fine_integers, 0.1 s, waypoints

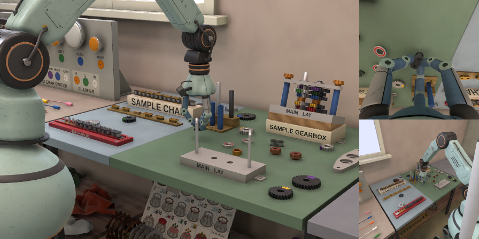R 507 -80 48, 1 0 -100, 43 90 0, 10, tips 0 -20 146, 6 7 143, -7 8 143. Base. Camera -635 -969 480, 73 62 -28, 64 -77 -1
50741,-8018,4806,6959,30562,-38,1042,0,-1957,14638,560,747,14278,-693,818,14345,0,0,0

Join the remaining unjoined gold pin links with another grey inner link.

47251,804,6806,10744,29556,-250,0,0,-409,13891,-226,-155,13672,-429,-428,13852,2,-30,0
